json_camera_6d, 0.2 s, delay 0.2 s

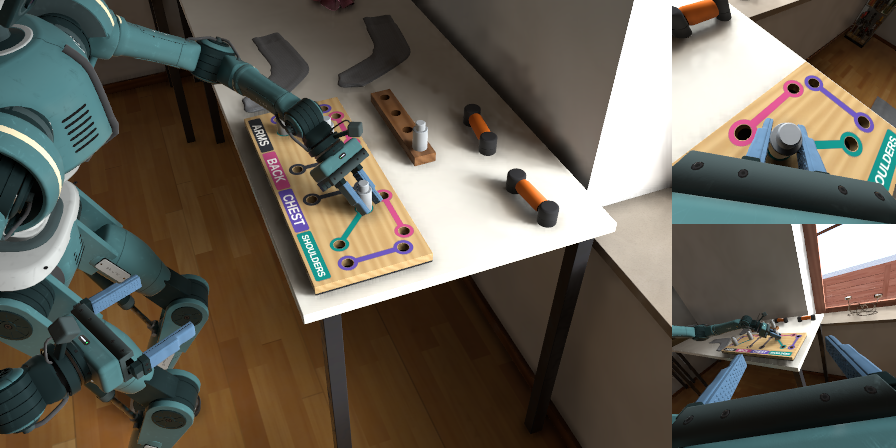R -240 113 958, 69 -46 56, 72 48 -50, 110. L 65 -41 1395, 61 78 11, -63 56 -54, 31. Base. Camera 983, -6 -72 -69
{"right": {"position": [-0.240, 0.113, 0.958], "rotation": [0.042, -0.748, -0.662, 0.725, 0.479, -0.495], "gripper": 0.110}, "left": {"position": [0.065, -0.041, 1.395], "rotation": [0.487, -0.258, -0.835, -0.625, 0.565, -0.539], "gripper": 0.031}, "base": [0.000, 0.000, 0.000]}

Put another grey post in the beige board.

{"right": {"position": [-0.240, 0.113, 0.958], "rotation": [0.042, -0.748, -0.662, 0.725, 0.479, -0.495], "gripper": 0.110}, "left": {"position": [0.065, -0.039, 1.397], "rotation": [0.491, -0.255, -0.833, -0.625, 0.563, -0.541], "gripper": 0.054}, "base": [0.000, 0.000, 0.000]}
